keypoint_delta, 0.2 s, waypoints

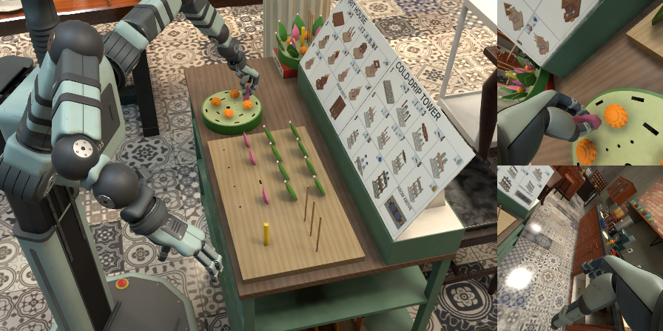R -116 776 589, 0 100 0, 97 0 -24, 81, tips 13 -10 103, 18 89 104, 3 90 105, -11 90 102. L -27 1139 1589, -18 98 -9, -83 -20 -52, 6, tips 13 -29 105, 20 -48 105, 6 -47 106, -8 -34 53. Base. Camera 1214, -1 68 73, 100 2 0

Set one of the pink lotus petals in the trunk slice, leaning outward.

R500500500500500500500500500 L500499501496500496504502501t500501500i500498500m500498500r500500501 B500500500
